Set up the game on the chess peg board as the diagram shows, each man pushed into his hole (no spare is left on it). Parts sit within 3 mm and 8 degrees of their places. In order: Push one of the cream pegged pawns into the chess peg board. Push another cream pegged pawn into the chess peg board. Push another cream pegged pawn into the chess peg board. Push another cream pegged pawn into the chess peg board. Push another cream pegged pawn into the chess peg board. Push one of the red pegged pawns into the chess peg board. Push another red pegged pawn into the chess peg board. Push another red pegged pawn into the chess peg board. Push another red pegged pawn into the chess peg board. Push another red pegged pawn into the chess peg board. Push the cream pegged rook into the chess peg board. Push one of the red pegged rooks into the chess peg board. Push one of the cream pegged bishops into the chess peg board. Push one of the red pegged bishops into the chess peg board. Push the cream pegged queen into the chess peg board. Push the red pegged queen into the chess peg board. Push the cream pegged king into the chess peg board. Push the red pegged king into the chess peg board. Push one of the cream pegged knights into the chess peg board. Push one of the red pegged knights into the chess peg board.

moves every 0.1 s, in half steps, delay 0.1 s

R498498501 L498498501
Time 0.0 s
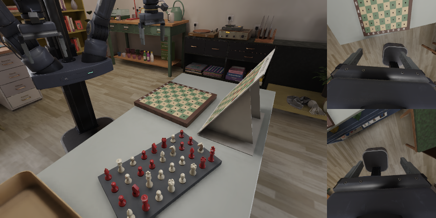C533 R386549420500600500423500436110e317464446 L487546477500600500423500436110e438469536

B501499503
B505497511
B510494521
B516491532
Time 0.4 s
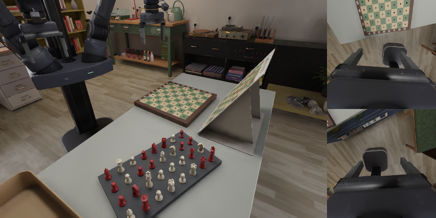C533 R389548420500600500425500434110e318464445 L488546479500600500425500434110e438469536

B520488542
B524486551
B528485559
B532483568
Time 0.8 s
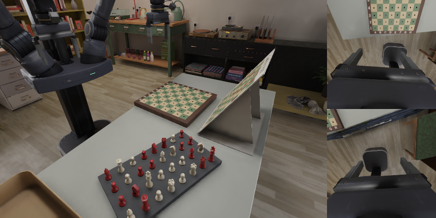C533 R404548416500600500434500425110e329464432 L495546488500600500434500425110e438469538

B534482571
B536481577
B537480578
B538480579
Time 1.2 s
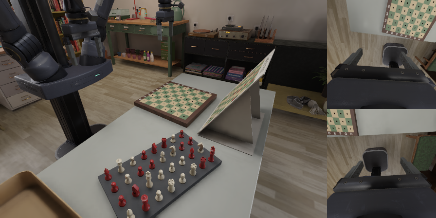C533 R431549415500600500452500412110e354464415 L504546505500600500452500412110e437469541

B538480580
B536481577
B536481575
B533482568
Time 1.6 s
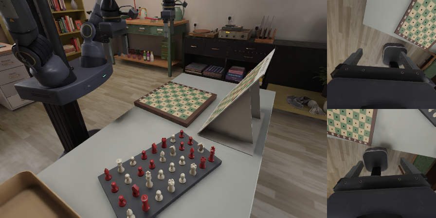C533 R462548421500600500477500403110e391464400 L509546527500600500477500403110e435469545

B530484562
B526485556
B521488546
B517490537
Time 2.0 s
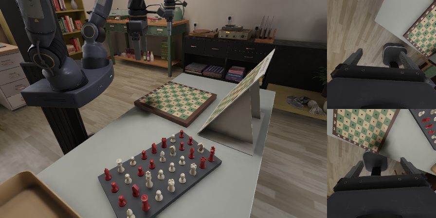C533 R480549428500600500492500400110e410464397 L509546540500600500492500400110e433469546

B513493527
B507496515
hold
hold
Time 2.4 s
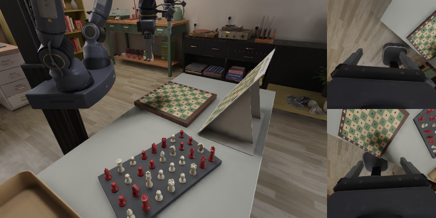C533 R487548433500600500499500400110e422464396 L509546546500600500499500400110e432469547

hold
hold
R504508488500504500460
R506516474499506498460
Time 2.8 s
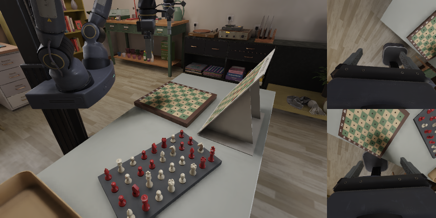C533 R487548432500600500499500400110e422464396 L509546546500600500499500400110e432469547

R510528459499512496460
R516538443499516496460
R522548426498520494460
R526556416498522494460
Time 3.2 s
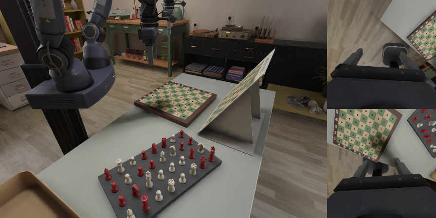C533 R490555422502600499489499401070e422465395 L509546546500600500499500400110e432469547

R527560413497524492461
R527558413497524492500
R526558411497526492500
R525558414497524492500 L497498500
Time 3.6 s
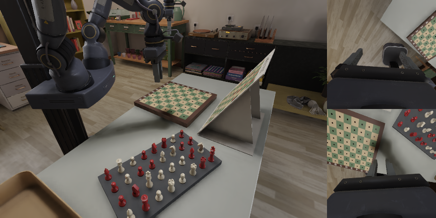C533 R496568404507600497471499404023e427467392 L509546546500600500499500400110e432469547

R526558416497524492500
R527558413497524492500
R526558411498524494500
R526556416498524494500
